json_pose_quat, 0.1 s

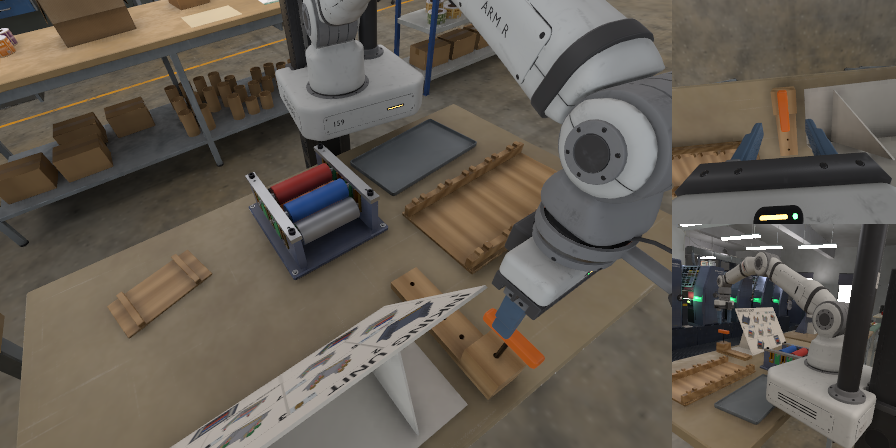R 779 -39 192, -1 0 -100, 19 -98 0, 60. Base. Camera 891 -272 552, -66 17 -73, 35 93 -9
{"arm": {"position": [0.779, -0.039, 0.192], "rotation": [0.000, 0.996, 0.094, -0.005], "gripper": 0.060}, "base": [0.000, 0.000, 0.000]}

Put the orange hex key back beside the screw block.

{"arm": {"position": [0.780, -0.039, 0.195]}}
